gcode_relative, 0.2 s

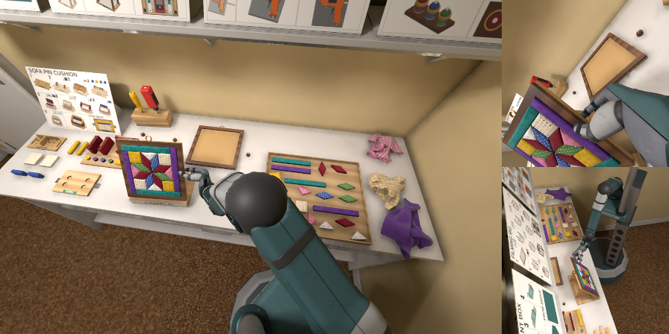R 75 693 148, -49 87 -4, 73 39 -56, 3, tips 16 34 124, 17 59 126, 6 45 63. Base. Head 46 58. Camera -12 223 821, 37 38 -85, 72 -69 0

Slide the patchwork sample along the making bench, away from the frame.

G91 G1 X-0.4 Y-0.3 Z0.2 A0.5 B0.3 C0.1 S0.0
